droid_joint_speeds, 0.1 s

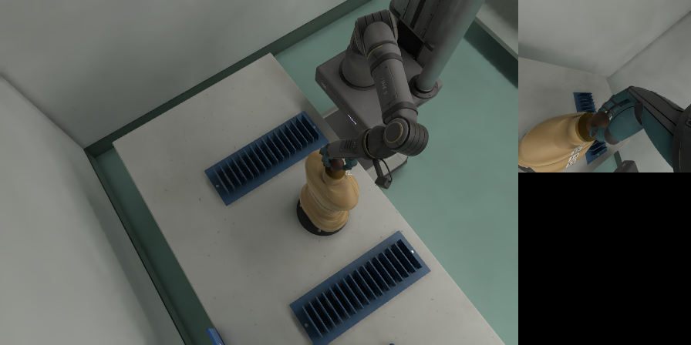R joints -34 30 33 56 -53 110 104, 412 288 403, 1 0 -100, 61 -79 0, 26, tips 13 19 104, 17 58 106, 2 57 106. Torso joints 484. Base. Camera 714 523 1302, -15 -33 -93, -84 54 -6

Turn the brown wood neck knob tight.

[0.83, -0.94, 0.30, 1.21, 0.52, -1.61, -1.55, 0.65, 0.000, -0.011, 0.001, 0.001, 0.010, 0.002, -0.002, 0.013, 0.003, 0.000, 0.000, 0.000, 0.00]
